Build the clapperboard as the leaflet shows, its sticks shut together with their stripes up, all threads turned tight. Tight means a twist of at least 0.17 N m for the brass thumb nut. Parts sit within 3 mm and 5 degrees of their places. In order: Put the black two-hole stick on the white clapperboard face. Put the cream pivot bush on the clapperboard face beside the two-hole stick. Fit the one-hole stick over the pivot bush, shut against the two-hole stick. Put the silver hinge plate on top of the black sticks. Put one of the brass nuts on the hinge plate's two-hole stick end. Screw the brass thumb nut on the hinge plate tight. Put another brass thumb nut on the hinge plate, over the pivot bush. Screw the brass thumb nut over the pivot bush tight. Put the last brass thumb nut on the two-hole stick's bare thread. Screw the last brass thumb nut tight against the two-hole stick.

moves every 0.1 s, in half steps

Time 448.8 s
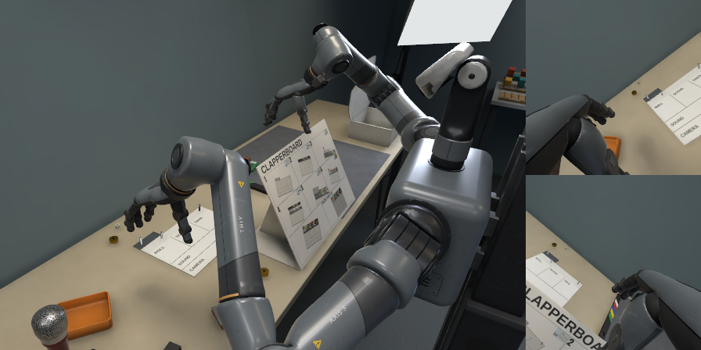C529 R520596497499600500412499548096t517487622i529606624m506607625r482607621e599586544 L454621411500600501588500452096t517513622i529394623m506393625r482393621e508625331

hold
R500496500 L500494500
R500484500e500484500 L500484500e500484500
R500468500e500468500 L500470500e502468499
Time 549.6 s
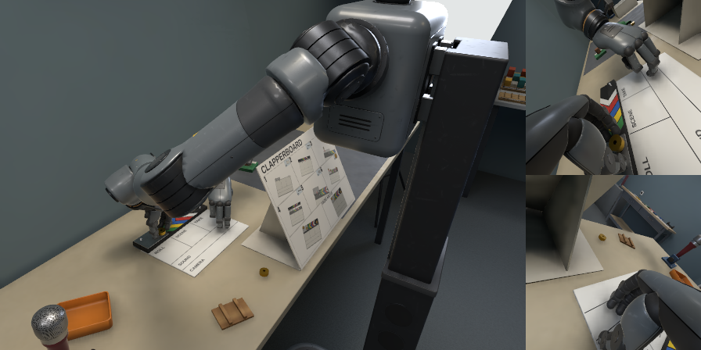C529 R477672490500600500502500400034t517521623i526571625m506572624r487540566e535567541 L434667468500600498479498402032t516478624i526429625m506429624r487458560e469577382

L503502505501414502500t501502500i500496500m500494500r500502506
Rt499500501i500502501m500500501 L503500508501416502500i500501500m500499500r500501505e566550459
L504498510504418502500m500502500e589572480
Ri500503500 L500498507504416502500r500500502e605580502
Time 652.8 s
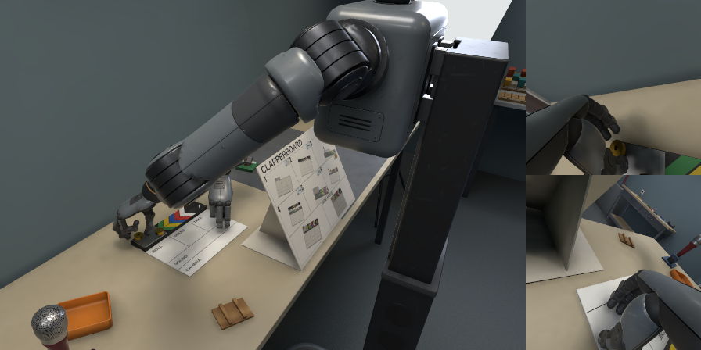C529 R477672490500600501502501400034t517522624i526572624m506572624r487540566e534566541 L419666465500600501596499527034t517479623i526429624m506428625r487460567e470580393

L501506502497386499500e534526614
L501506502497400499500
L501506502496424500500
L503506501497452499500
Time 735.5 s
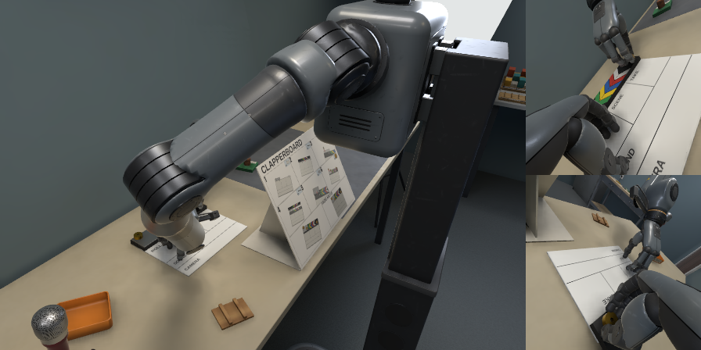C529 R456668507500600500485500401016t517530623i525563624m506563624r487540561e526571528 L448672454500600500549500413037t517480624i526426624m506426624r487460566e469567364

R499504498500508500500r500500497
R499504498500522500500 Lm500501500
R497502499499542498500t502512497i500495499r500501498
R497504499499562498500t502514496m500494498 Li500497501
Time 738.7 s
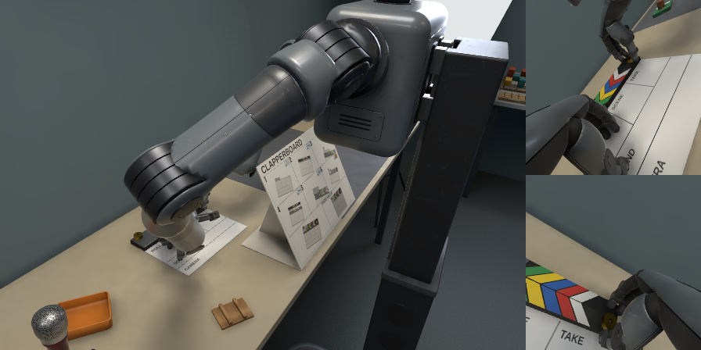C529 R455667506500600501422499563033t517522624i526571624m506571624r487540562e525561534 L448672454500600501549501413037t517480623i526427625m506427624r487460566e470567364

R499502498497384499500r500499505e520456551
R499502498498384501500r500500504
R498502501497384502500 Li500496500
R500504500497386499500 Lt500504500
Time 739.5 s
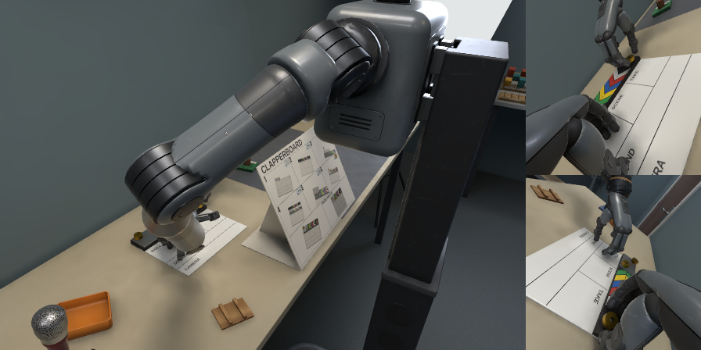C529 R456668507500600500448500415034t516521624i526572624m506572624r487540566e534566541 L448672454500600500549501413037t517481623i526426624m506427624r487460566e470568364

R497502499498410501500
R494500499498438501500
R496500500499468498500
hold
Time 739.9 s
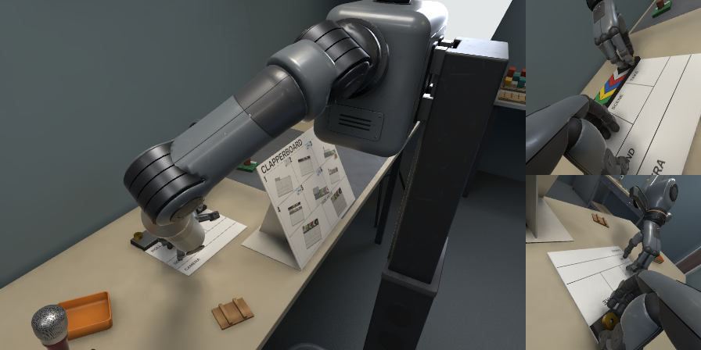C529 R456668506500600500485500401034t516521624i526572624m506572624r487540566e526571527 L448672454500600501548501413037t517480623i526426625m506427625r487460566e470567364

R498500501500500500500 Lt499503501i500497501
hold
R496502500
Lm500499500
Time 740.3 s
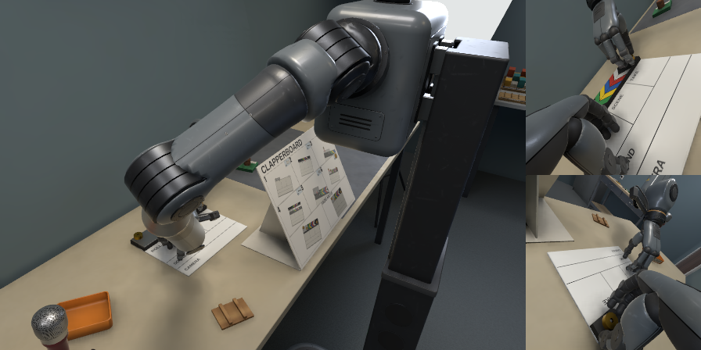C529 R456668506500600500485500401034t516521624i526572624m506572624r487540566e526571527 L448672454500600500549500413037t517480624i526426625m506427625r487460566e470567364

hold
Rt500503500i500498500m500497500
R498502501t500505500i500496500m500495500
R498504501t500505500
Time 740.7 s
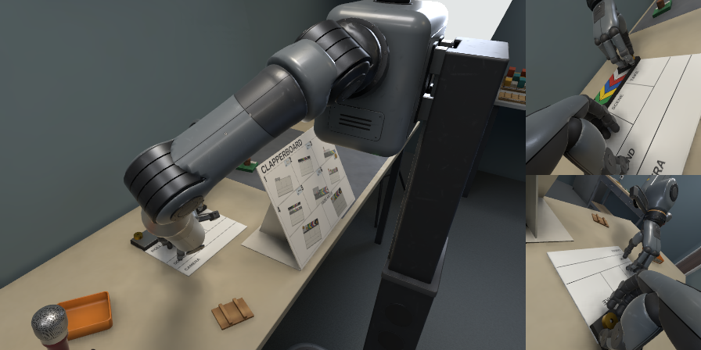C529 R456668506500600500485500401028t517525624i526570624m506568624r487540566e526571527 L448672454500600500549500413037t517480624i526426625m506426625r487460566e470567364

Rt500505500i500496500m500495500 Lt500504500
Rt500504500i500496500m500495500
R497502499t500504500i500496500m500495500
R497504499500502500500t500501500i500496500m500495500 Lm500501500
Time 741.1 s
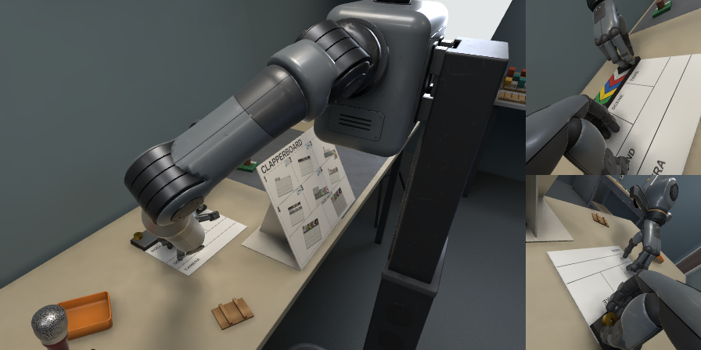C529 R456668506500600500484500401020t517528624i525565624m506564625r487540566e526571527 L448672454500600501549501413037t517480624i526426625m506426625r487460566e470567364

R498504501500514500500t500499500i500496500m500501500
R498504501500532500500i500496500m500501500
R498502501499552498500i500496500 Lt499504500
R498502501500572500500t501506499i500499500m500496499
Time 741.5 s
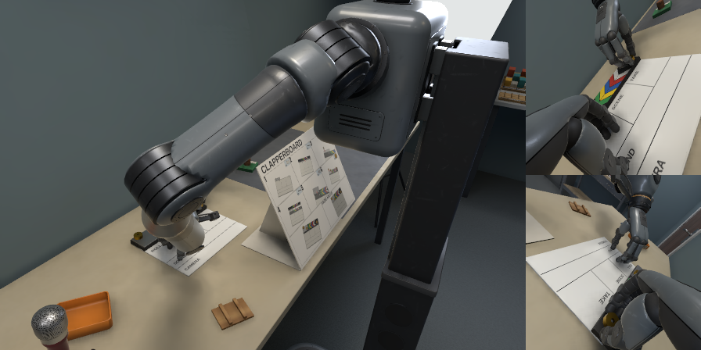C529 R456668506500600500456500410020t516526624i525562625m506564625r487540566e531569535 L448672454500600501549501413037t517480623i526427625m506427625r487460566e470568364

R497502499502592499500t501511498i500498499m500494498r500500497
R496502500502606499500t501512497i500496498m500493498
R494500499500612500500t501512497i500495498r500500497 Lm500499500
R493500497498614501500t501513496i500494498m500492497r500500497e454436498 Lt499503501i500496500
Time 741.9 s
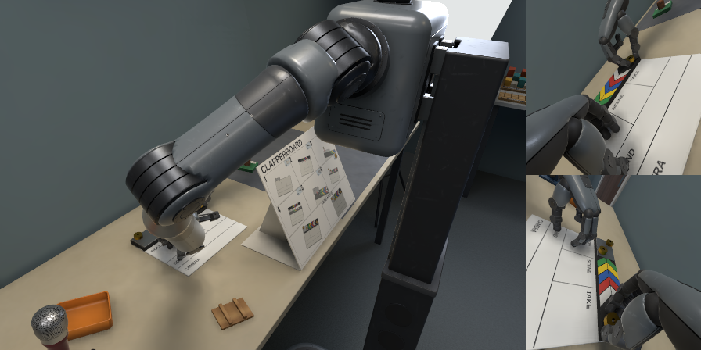C529 R455668506500600499406500467016t516529623i525562624m506563625r487540563e534561545 L448672454500600501549501413037t517481623i526427625m506427625r487460566e470568364

R493500500500616500500t502514496r500500497
R495500503502616499500t502515496m500492497e465492470
R498500504503614498500r500500497 Lt500503500
R499500503503614498500
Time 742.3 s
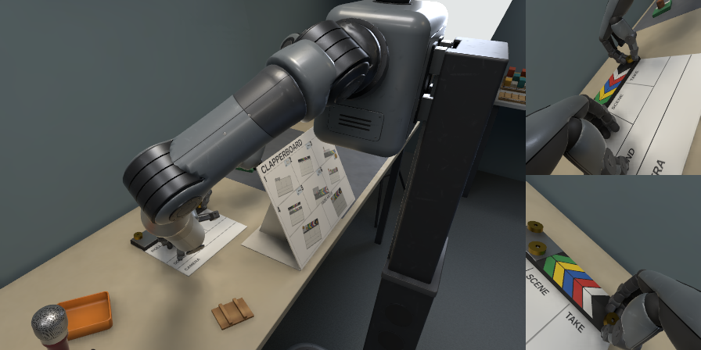C529 R455668506499600498413500550016t517530623i525562624m506563625r487540560e527558539 L448672454500600500549500413038t517480623i526426624m506426624r487460566e470567364

R497500502503614498500e481548443 Lm500501500
R498500504502614496500m500491496r500501498
R499500503502614496500e479548421
R501500502503610498500
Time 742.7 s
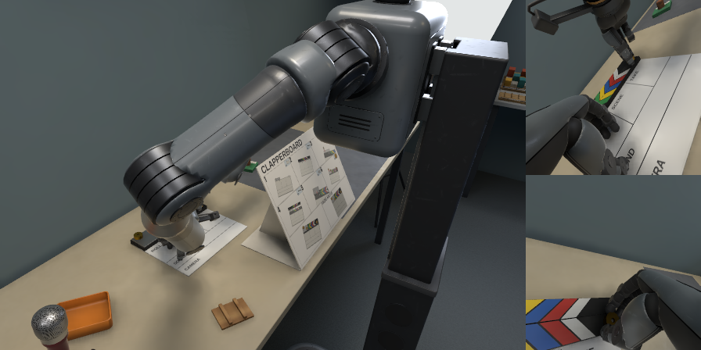C529 R455668506499600499481501598016t517530624i525561624m506562625r487541558e523568526 L448672454500600501548501413038t517480623i526426624m506426624r487460566e470567364

R500498500503588498500r500501499 Lt500502501i500497501
R502498499501560497500
R502500499502530499500 Lm500501501
R500500500500510500500
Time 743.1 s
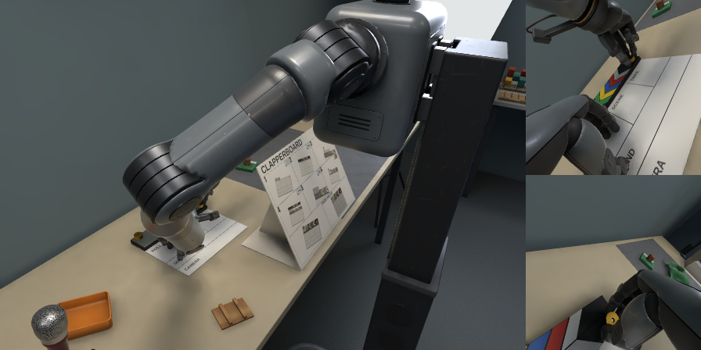C529 R455668507500600500519500598016t517530624i525562624m506562625r487542557e521573513 L448672454500600500548500412037t517480624i526427625m506427625r487460566e470567364

R500498500500500500500
hold
hold
R499498498500496500500t500511497i500496499m500494498r500501500
R500498500500492500500t500504499i500499499m500498499r500501500
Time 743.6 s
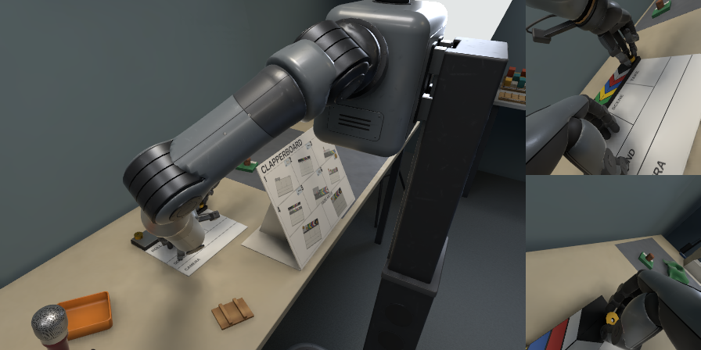C529 R455668507500600500520500598016t517530624i525562624m506562625r487542557e521573513 L448672455500600500548500412037t517481624i526427625m506427625r487460566e470567364

R500498500500480500500t500499500i500501500m500501500r500499500 Lt500501500
R497496499500468500500t500499500i500501500m500501500r500499500e501484532
R497494499500448500500t499498500i500501500m500502500 Lm500499500
R496496500500426500500t499498500i500502500m500503500
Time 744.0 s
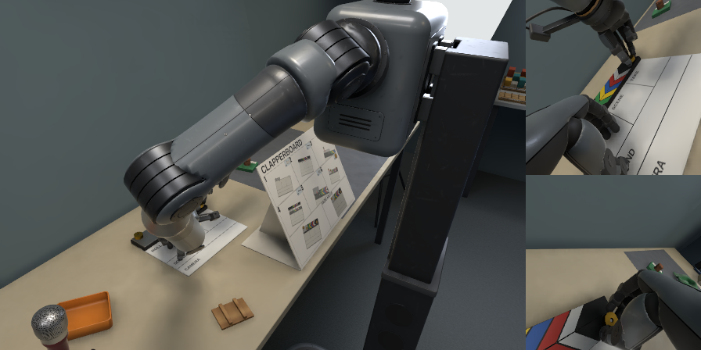C529 R455667506500600500497500600020t517527624i525564624m506564625r487542557e522571520 L448672454500600501548501412037t517480624i526427625m506426625r487460566e470567364

R497500499500406500500t500495500i501505500m500507500r500500502e513460572
R497502499498394501500t500494500i501508500m500507500r500499505
R498502501497388499500i501506501r500499505e518448569
R497502499497384499500t500498500r500499506
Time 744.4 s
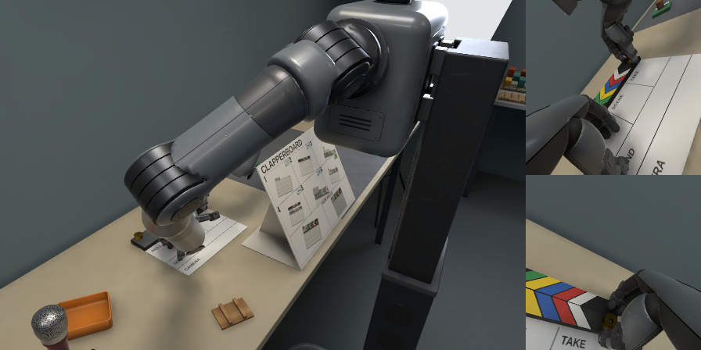C529 R455667506500600500430500571033t517522624i526571625m506571625r487541561e525562535 L448672454500600501548501412037t517480623i526426625m506426625r487460566e470567364

R499502498498384501500i500501500r500499505e520456551 Lm500501500
R499502498498384501500
R499500498497384499500r500500502
R500502500497384499500r500500501
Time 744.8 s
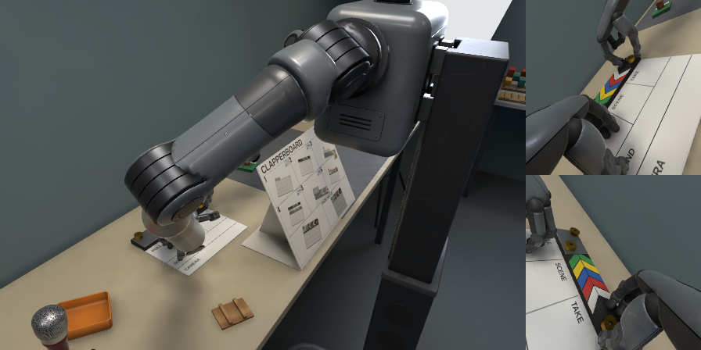C529 R455667505500600500400500493034t517521624i526572625m506572625r487540566e530556544 L448672454500600501548501412037t517480623i526426625m506426625r487460566e470567364

R502504503497384499500
R504504510500386500500
R502504506498386501500 Lt501501501
R499504503497388499500
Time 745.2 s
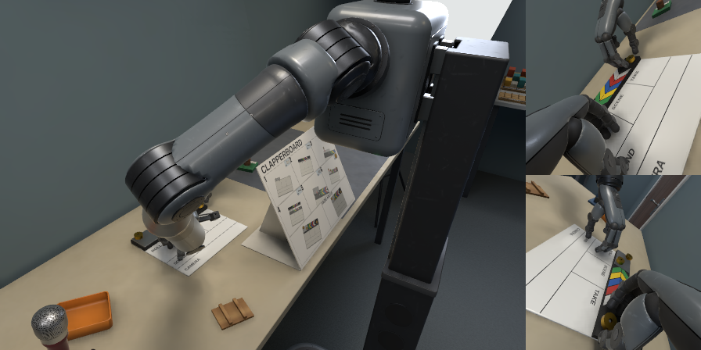C529 R456668506500600501439500420034t517521624i526572625m506572625r487540566e534566541 L448672454500600501548501413037t517480623i526426625m506426625r487460566e470568364

R496502500497410499500
R496500500497438499500
R497500499500468500500
hold
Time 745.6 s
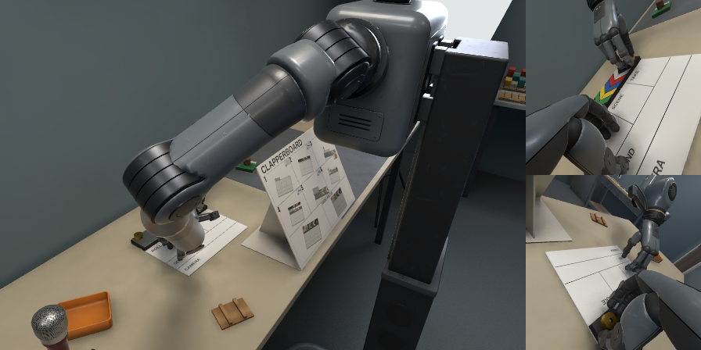C529 R456668506500600500484500401034t517521624i526572625m506572625r487540566e527571528 L448672454500600500548500412037t517479624i526426625m506427625r487460566e469567364

Lm500499500
Li500498501
Rt500504500i500498500m500496500 Lt501502500
Rt500506500i500496500m500494500
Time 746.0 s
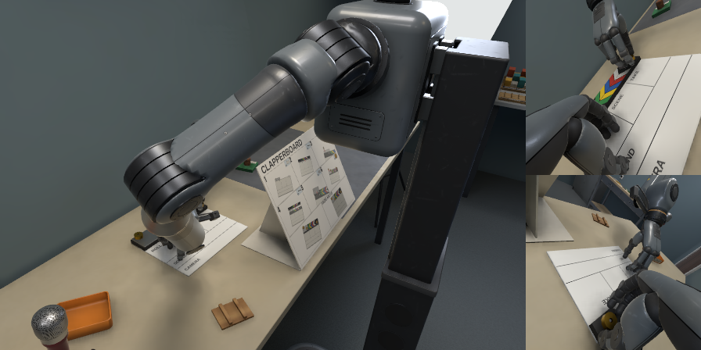C529 R456668506500600500484500401033t517522624i526572625m506571625r487540566e527571528 L448672454500600500548500412037t517480624i526426625m506426625r487460566e470567364

R498504501i500496500 Lt501502500i500498500
Rt500505499i500496500m500494499
Rt500505500i500495500m500494500 Lt501502500
R498504501t500499500m500494500
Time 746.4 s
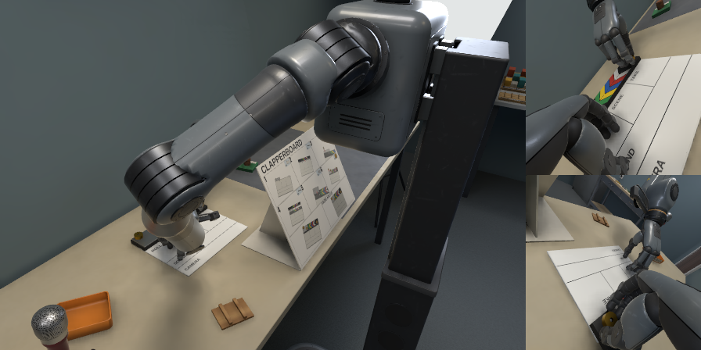C529 R456668507500600500484500401021t517528624i525567625m506564625r487540566e527571527 L448672454500600500548500412037t517480624i526426625m506426624r487460566e470567364

R498504501499502498500t500499500i500495500m500495500
R498504501499514498500i500495500m500500499
R498504501502532499500i500495500
R498502501502552499500t500502500i500500499m500498499 Lm500501500
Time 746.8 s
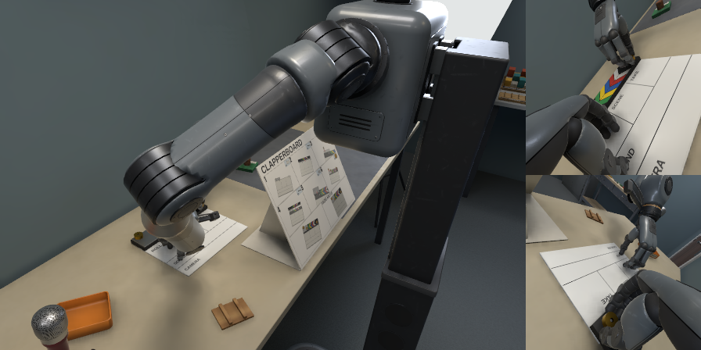C529 R456669506500600500473500404020t517526624i525562625m506563625r487540566e529570531 L448672454500600501548501412038t517480623i526426625m506426624r487460566e470567364

R497502502500572500500t500508499i500498499m500494499r500500499
R497502502500592500500t501514497i500495498m500491498r500500497
R496502500500606500500t502516496i499492498m500491497
R496502498500614500500r500500497
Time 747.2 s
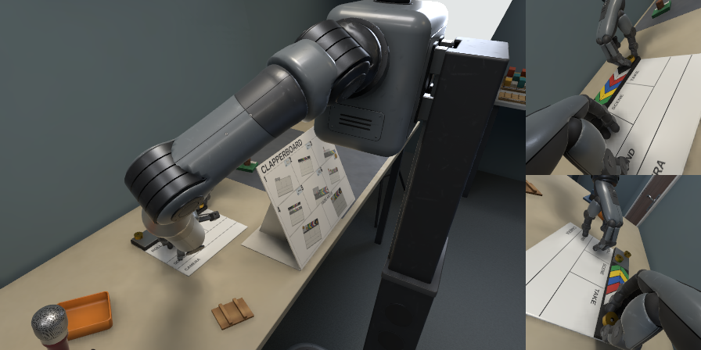C529 R456669506501600500421500439016t517529624i525561624m506561625r487540564e536565544 L448672454500600501548501412038t517480623i526426625m506426624r487460566e470567364

R495500496500616500500r500500497e455434500
R494500499500616500500t502515495
R496502500502614499500i500495498r500500497
R497502499503614498500r500500497e463508457
